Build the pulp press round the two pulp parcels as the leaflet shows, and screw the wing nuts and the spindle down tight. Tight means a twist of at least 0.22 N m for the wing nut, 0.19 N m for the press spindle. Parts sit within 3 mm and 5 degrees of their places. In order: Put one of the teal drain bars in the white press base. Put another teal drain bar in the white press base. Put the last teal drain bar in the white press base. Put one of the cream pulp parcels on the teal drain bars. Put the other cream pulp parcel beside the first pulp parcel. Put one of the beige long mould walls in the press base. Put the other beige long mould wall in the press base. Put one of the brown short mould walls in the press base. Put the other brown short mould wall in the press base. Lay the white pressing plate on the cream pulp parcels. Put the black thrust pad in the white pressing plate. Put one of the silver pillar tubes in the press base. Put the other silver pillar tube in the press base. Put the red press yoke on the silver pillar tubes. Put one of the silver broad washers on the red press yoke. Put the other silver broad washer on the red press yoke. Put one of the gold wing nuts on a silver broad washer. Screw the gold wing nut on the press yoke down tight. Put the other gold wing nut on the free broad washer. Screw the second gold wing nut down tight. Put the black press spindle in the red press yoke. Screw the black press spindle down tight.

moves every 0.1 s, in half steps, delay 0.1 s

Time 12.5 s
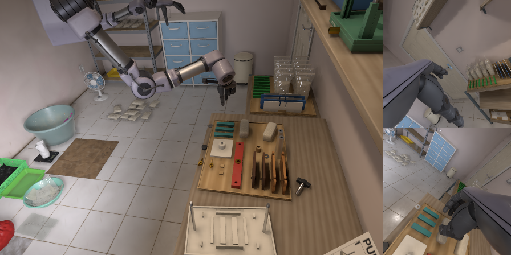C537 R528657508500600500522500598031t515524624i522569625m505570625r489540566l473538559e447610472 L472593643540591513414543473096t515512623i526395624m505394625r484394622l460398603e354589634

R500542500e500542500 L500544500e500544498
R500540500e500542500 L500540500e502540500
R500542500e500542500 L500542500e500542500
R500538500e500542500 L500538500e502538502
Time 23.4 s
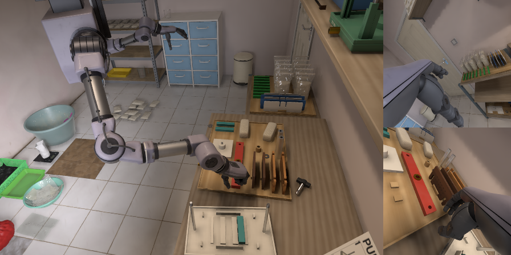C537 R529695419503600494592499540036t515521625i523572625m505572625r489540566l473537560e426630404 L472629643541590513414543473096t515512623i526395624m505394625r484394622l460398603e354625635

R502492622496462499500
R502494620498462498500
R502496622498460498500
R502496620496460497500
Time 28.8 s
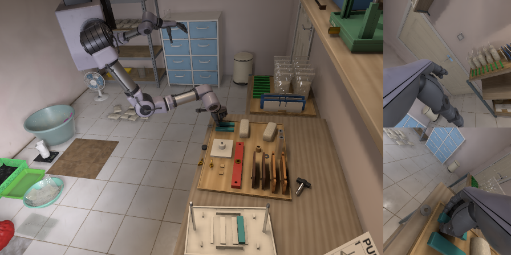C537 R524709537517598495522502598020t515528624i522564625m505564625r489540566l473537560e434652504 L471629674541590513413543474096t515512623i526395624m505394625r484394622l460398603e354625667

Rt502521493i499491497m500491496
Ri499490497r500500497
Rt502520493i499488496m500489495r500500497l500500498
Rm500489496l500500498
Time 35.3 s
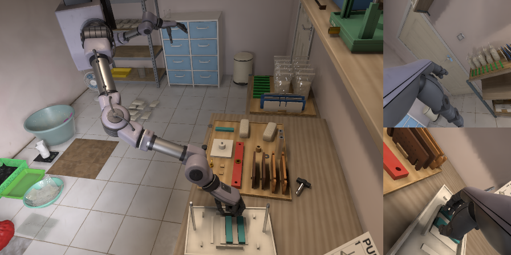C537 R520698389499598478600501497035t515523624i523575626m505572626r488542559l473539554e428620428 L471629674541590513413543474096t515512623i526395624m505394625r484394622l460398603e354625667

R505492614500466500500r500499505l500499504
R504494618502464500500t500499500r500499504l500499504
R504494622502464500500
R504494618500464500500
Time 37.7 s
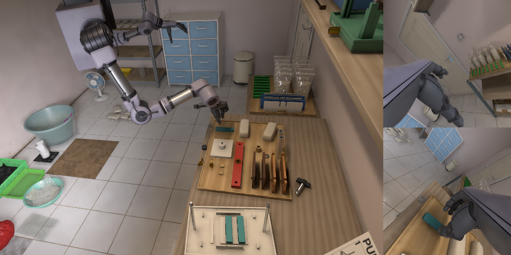C537 R524693523523597493522502598036t515521624i523572625m505573626r489540566l473538559e432653490 L471629674541590513413543474096t515512623i526395624m505394625r484394622l460398603e354625666

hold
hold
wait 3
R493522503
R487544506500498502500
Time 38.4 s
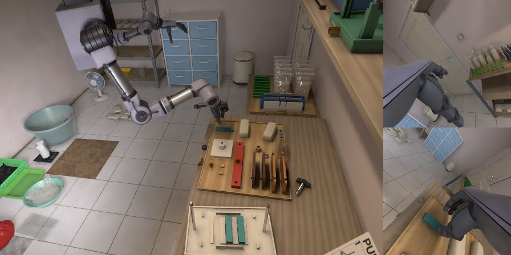C537 R524693523523597493522502598036t515521624i523572625m505573626r489540566l473538559e432653491 L471629674541590513413543474096t515512623i526395624m505394625r484394622l460398603e354625667

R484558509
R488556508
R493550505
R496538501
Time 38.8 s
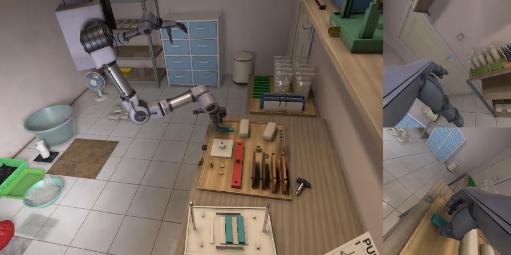C537 R522704525522597493521502598036t515521624i523572625m505573626r489540566l473538559e430654493 L471629674541590513413543474096t515512623i526395624m505394625r484394622l460398603e354625666

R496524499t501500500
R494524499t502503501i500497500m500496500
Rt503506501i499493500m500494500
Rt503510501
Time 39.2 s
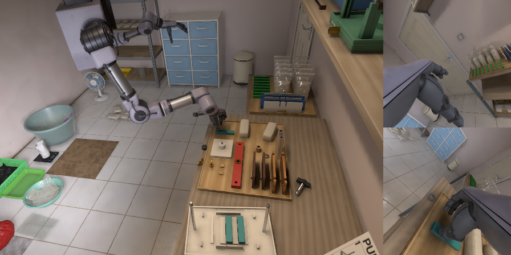C537 R522706525523597492521503598036t512521624i523572625m505572626r489540566l473538559e429654494 L471629674541590513414543474096t515512623i526395624m505394625r484394622l460398603e354625666

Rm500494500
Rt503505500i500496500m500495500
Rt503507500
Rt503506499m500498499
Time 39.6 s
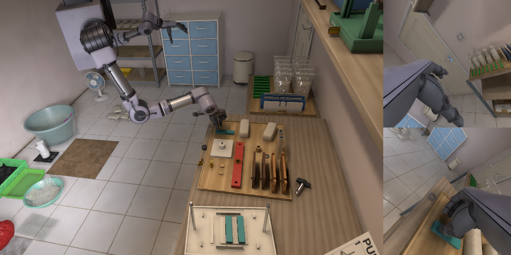C537 R522706524523597491522504598025t512525625i522565625m505564626r489540566l473538559e429654494 L471629674541590513413543474096t515512623i526395624m505394625r484394622l460398603e354625666

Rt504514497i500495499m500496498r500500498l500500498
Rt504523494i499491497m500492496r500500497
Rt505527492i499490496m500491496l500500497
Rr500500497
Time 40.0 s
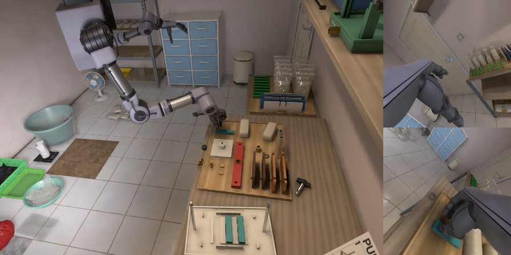C537 R522706524523597491522504598015t511529623i522559624m505559624r489540564l473538558e429654494 L471629673541590513414543474096t515512623i526395624m505394625r484394622l460398603e354625666

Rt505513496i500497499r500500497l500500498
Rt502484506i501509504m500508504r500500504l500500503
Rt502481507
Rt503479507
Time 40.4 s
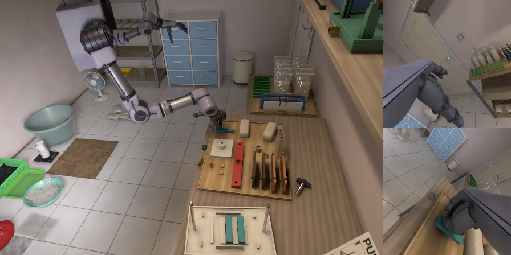C537 R522707525523597493521502598000t513545619i521556623m505556622r489540561l473538556e430654494 L471629674541590513414543474096t515512623i526395624m505394625r484394622l460398603e354625667

Rt504477507i500502500
Rt504477506
R488512490t502492504i500495500m500496500
R487494484499502504500t501498502m500495500
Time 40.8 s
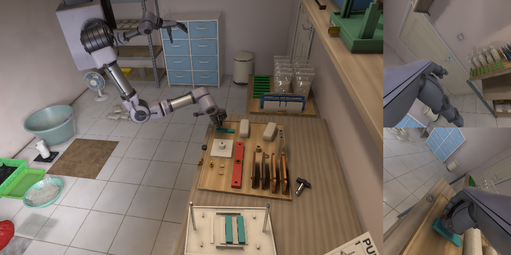C537 R523706526524597494521501598008t514539622i522562625m505562625r489540566l473538560e430654494 L472629674541590513414543474096t515512623i526395624m505394625r484394622l460398603e354625667

R488478463500508502500t501502501i500495500m500495500
R493464434500520500500t501506500i499494500m500495500
R494462406500528500500t500506500i499494500m500495500
R488466389500532500500t500506500i499494500m500495500
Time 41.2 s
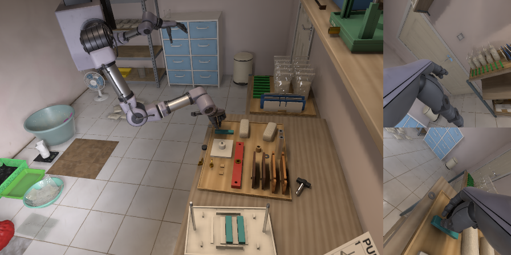C537 R521702518522597491528502596004t515538625i521557626m505557626r489540566l473538560e427654487 L471629674541590513413543474096t515512623i526395624m505394625r484394622l460398603e354625667

R488468382502534500500t500504499i500497499m500498499
R488470380500536500500t501511496i499494497m500495497r500500498l500500499
R490476381500536500500t502517493i499490496m500493496r500500497l500500497
R490482383500536500500t503524490i499487495m500490495
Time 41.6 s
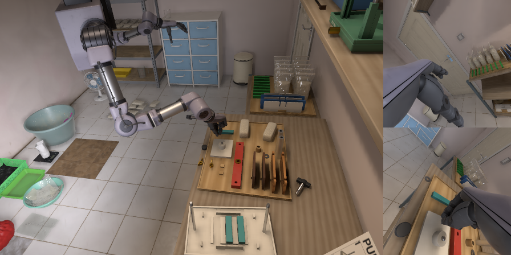C537 R519695493519597486551502586000t515543624i521553626m505552625r489540566l473538559e421649462 L471629674541590512413543474096t515512623i526395624m505394625r484394622l460398603e354625667

R489486387500534500500r500500497
R489492395500530500500r500500497l500500498
R491496411500526498500t503520491l500500498
R492498426498522498500t503516493i499488495m500494497r500500497l500500498
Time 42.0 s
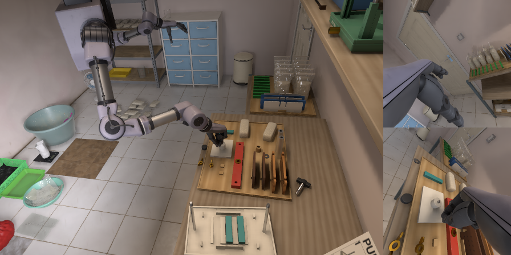C537 R517692469514597483570502571000t515546624i521553626m505550624r489540562l473538556e416635440 L471629674541590512413543474096t515512623i526395624m505394625r484394622l460398603e354625667

R493500424498522500500l500500498
R493502412500526500500t503518492i499487495m500493497r500501497l500501498
R491500395500532500500t503519491m500492496l500501498
R488500382500536500500t503519492r500501498
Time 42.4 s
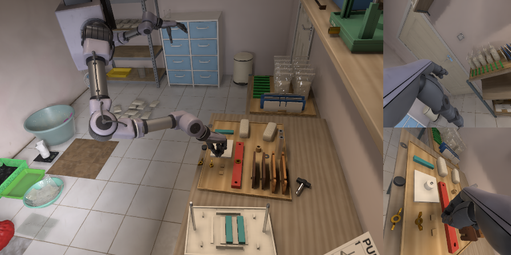C537 R515691452512597480582502557000t514545624i521553626m505550624r488541559l473538554e414623428 L471629674541590513413543474096t515512623i526395624m505394625r484394622l460398603e354625667

R488500378498536500500t503516493i499489495m500494497r500501499l500501499
R488502378498536500500
R490502381500536500500
R490500381500536500500t503519491i499487495m500493496
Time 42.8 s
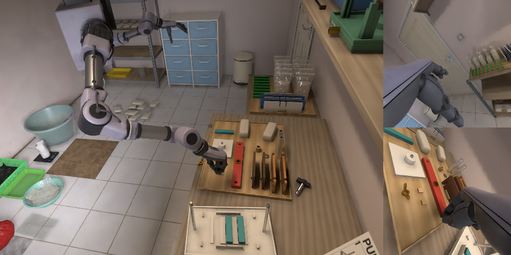C537 R513691426506597477594502534000t515545624i521553626m505550624r488542557l472539552e415607418 L471629674541590512413543474096t515512623i526395624m505394625r484394622l460398603e354625667

R489500376498536500500t503520491m500492496l500501499
R488500380498536500500t503520491r500501499
R489510385498534500500t503518492i499487495m500493496
R493524397498530500500t503517493i499488495m500494497
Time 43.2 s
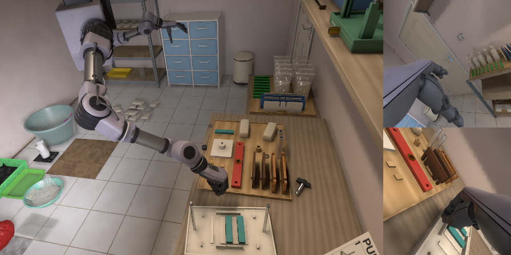C537 R511691401500597477600502508000t515546624i521553626m505550624r488542557l472540551e418601416 L471629674541590513413543474096t515512623i526395624m505394625r484394622l460398603e354625667

R493540432500522500500t503516493
R495544469r500499501
R499536492t503517493l500499501
R502520500t503518492
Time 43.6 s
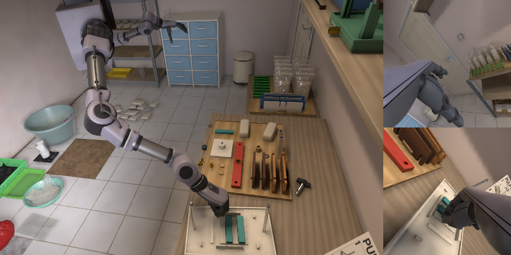C537 R509698385496597478600502492000t515545624i521552626m505550624r488543556l472540551e419612421 L471629674541590513413543474096t515512623i526395624m505394625r484394622l460398603e354625666

R502508500498500500500
hold
R500500502
hold
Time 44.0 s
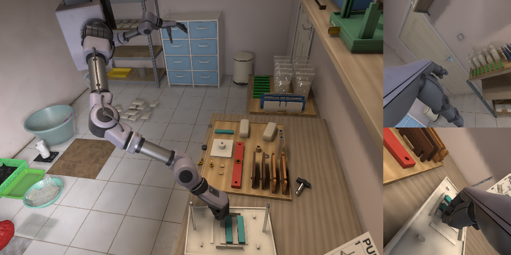C537 R510700385496597477600502492000t515545624i521553626m505550624r488542557l472539552e420615423 L471629674541590513413543474096t515512623i526395624m505394625r484394622l460398603e354625666

Rm500493496
hold
hold
Ri499488495
Rt503518492
Rl500501499
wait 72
R503490519500494500500
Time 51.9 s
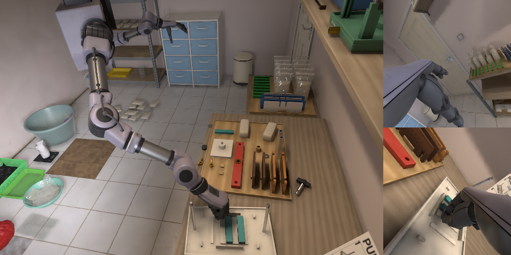C537 R510700385496597477600502492000t515545624i521552626m505550624r488542557l472540551e420615423 L471629674541590513413543474096t515512623i526395624m505394625r484394622l460398603e354625667

R505476541500488500500t502510495i500494497m500499498r500500501l500499502
R507466564500480500500t501492500i501511501m500512501r500499505l500499504
R510462587500472500500t500478501i502517500m500516501r500500507l501497506
R511464605502466500500t500477501m500518501r500499506l501498506
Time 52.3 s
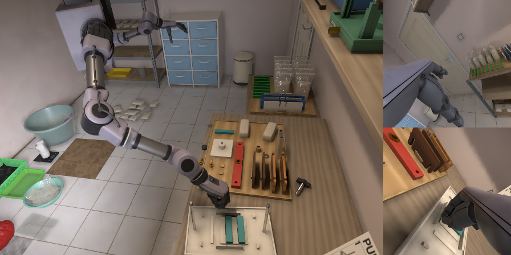C537 R511695395499597476600502503000t515543623i521557626m505555624r488541560l472539554e417609419 L471629674541590513413543474096t515512623i526395624m505394625r484394622l460398603e354625667

R511470615502464500500i501512499m500514501r500499505l500499504
R510480619502462502500
R510490619502462502500t500497500l500500501
R512498620502462500500
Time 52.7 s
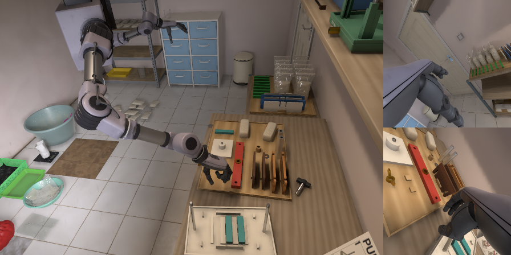C537 R513689419505597476595503530035t515522624i523572625m505572625r489540566l473538559e418601416 L471629674541590513413543474096t515512623i526395624m505394625r484394622l460398603e354625666

R512502618502462500500
R514504620502462500500
R514504620502462500500
R514506622500460500500
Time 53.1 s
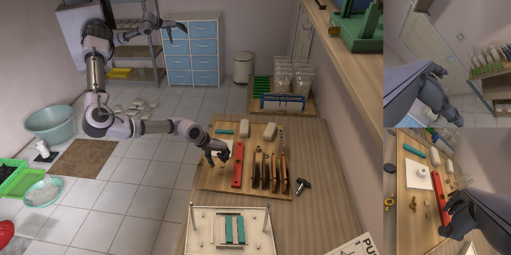C537 R516690445511597479583502555036t515521624i523572625m505572625r489540566l473537559e416614422 L471629674541590513413543474096t515512623i526395624m505394625r484394622l460398603e354625666

R514506618500462500500
R514504618502462500500
R514504618502462500500
R514504618500462500500
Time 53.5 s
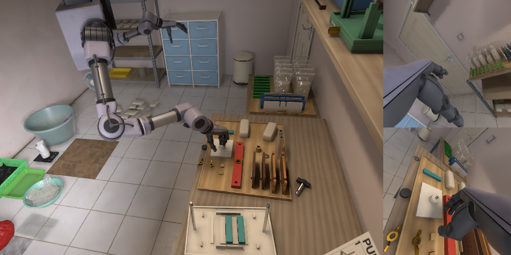C537 R518691471516597483565502576036t515521624i523572625m505572625r489540566l473537559e417633438 L471629674541590513413543474096t515512623i526395624m505394625r484394622l460398603e354625666

R514504620500462500500
R512504618500462500500
R513504616500462500500
R513506612500464502500
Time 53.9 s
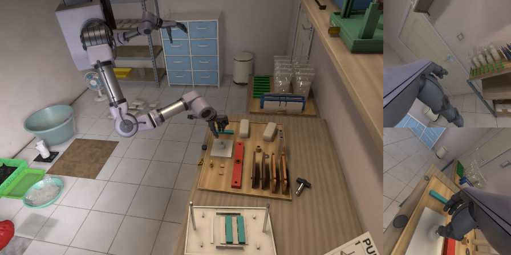C537 R521692496521597489540502591036t515521624i523572625m505572625r489540566l473537559e424647460 L471629674541590513413543474096t515512623i526395624m505394625r484394622l460398603e354625666

R514504600502468502500
R510502575502476500500
R504502545500484500500
R500502522
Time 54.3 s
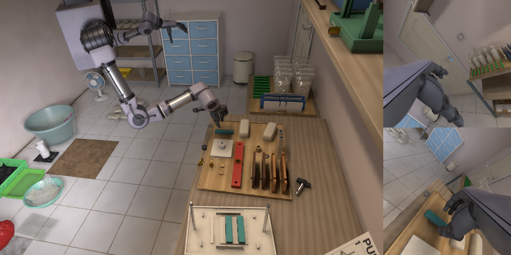C537 R523693516522597494520502598036t515521624i523572625m505572625r489540566l473537559e431652481 L471629674541590513414543474096t515512623i526395624m505394625r484394622l460398603e354625666

R502500511500498500500
hold
hold
hold
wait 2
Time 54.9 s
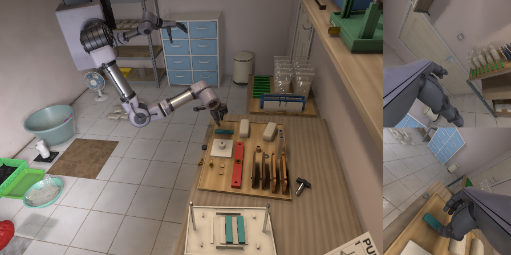C537 R523693518522597494518502598036t515521624i523572625m505572625r489540566l473537559e432652484 L471629674541590513413543474096t515512623i526395624m505394625r484394622l460398603e354625666

R496514501
R491530505
R486546508
R486552508
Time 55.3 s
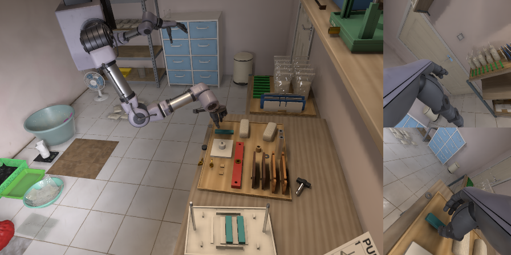C537 R522697518522597494518502598036t515521624i523572625m505572625r489540566l473537559e431653485 L471629674541590513413543474096t515512623i526395624m505394625r484394622l460398603e354625667

R491546505
R495536503
R498530502500500498500
R498526500
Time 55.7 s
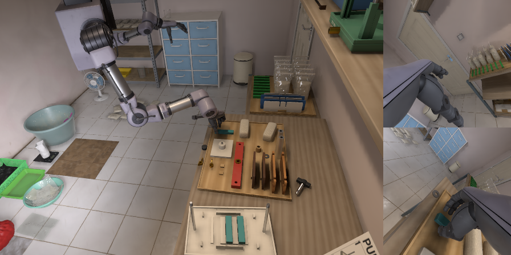C537 R520706519522597494518502598036t515521624i523572625m505572625r489540566l473537559e429654487 L471629674541590513413543474096t515512623i526395624m505394625r484394622l460398603e354625666

R498516500
R500506500
hold
Rt500502500i500499500m500498500
Rt500506500i500496500m500495500
Ri499492500m500495500
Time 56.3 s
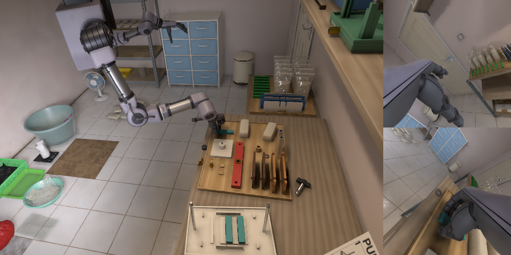C537 R520709519523597494518502598036t515521624i523572625m505572625r489540566l473537559e428654488 L471629674541590513413543474096t515512623i526395624m505394625r484394622l460398603e354625666

Ri499494500m500495500
Rt500504500i500496500m500495500
Rt500504500i500496500m500495500
hold
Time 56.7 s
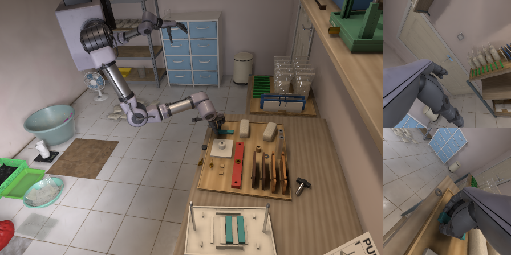C537 R520709519523597494518502598024t515527624i522566625m505566625r489540566l473537559e428654488 L471629674541590513413543474096t515512623i526395624m505394625r484394622l460398603e354625666

Rt500504499i500498500m500498499
Rt501512496i500495498m500494497r500500497l500500498
Rt502520493i499492497m500491496
Rt502521493i499490497m500490496r500500497l500500497
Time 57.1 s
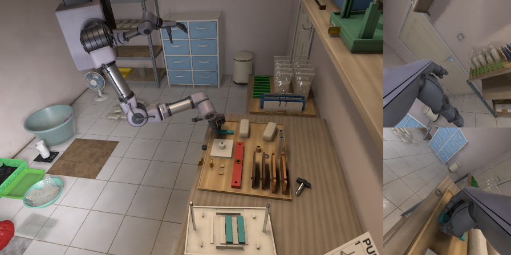C537 R520709519523597494518502598019t515530624i522564625m505563625r489540566l473537559e428654488 L471629674541590513413543474096t515512623i526395624m505394625r484394622l460398603e354625667

Ri499489497m500489496r500500497
Rt501513496i499493498m500492497r500500497l500500498
Rl500500498
Rr500500497l500500498
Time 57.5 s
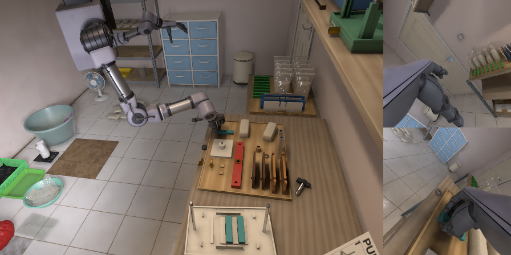C537 R520709519523597494518502598017t515531624i522563625m505563625r489540561l473537556e428654488 L471629674541590513413543474096t515512623i526395624m505394625r484394622l460398603e354625667

R500498500l500500498
R500480500
R500456500r500501498l500501498
R501432496500502500500
